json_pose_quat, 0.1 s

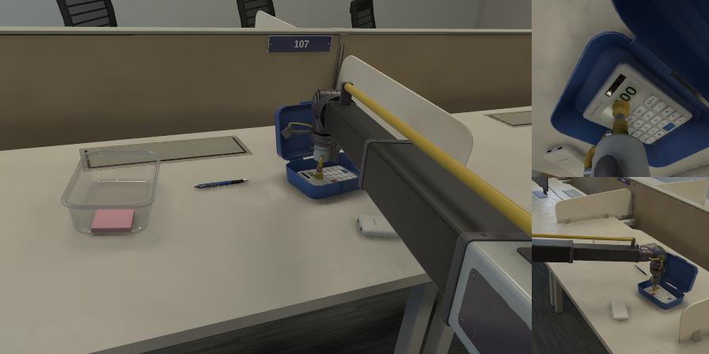R 535 -918 20, 0 0 -100, 24 -97 0, 40. Camera 292 134 544, 31 -84 -44, -92 -37 7
{"arm": {"position": [0.535, -0.918, 0.020], "rotation": [0.001, 0.993, 0.120, -0.001], "gripper": 0.040}}

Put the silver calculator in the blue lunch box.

{"arm": {"position": [0.531, -0.915, 0.043]}}
